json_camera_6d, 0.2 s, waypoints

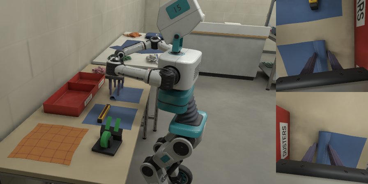R -152 -47 1856, -5 91 42, 99 11 -12, 47. L -173 10 1730, -5 91 42, -99 -11 12, 47. Base. Camera 770, 5 -91 -42
{"right": {"position": [-0.152, -0.047, 1.856], "rotation": [0.154, -0.407, 0.900, 0.987, 0.110, -0.119], "gripper": 0.047}, "left": {"position": [-0.173, 0.010, 1.730], "rotation": [-0.153, 0.408, -0.900, -0.987, -0.109, 0.118], "gripper": 0.047}, "base": [0.000, 0.000, 0.000]}

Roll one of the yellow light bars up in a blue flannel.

{"right": {"position": [-0.153, -0.047, 1.856], "rotation": [0.153, -0.407, 0.900, 0.987, 0.110, -0.118], "gripper": 0.041}, "left": {"position": [-0.173, 0.010, 1.730], "rotation": [-0.154, 0.407, -0.900, -0.987, -0.109, 0.119], "gripper": 0.041}, "base": [0.000, 0.000, 0.000]}
